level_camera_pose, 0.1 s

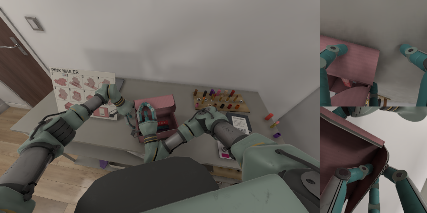R -76 457 404, -21 -32 92, 8 -95 -31, 0, tips 0 -9 146, 5 5 147, -6 5 146. L -150 622 443, 42 91 -5, -73 37 58, 104, tips 0 60 147, 52 -30 147, -52 -30 147. Base. Head -13 49. Camera 665, 0 75 66, 100 0 0
R481614351479468592508405469000t500500500i500500500m500500500 L463656361542591495427537558104t500500500i500500500m500500500 B500500500 E500500

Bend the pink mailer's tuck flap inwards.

R481611352478499598500400499003t500498500i502501500m498501500 L462656361542591495427537558105i501500500
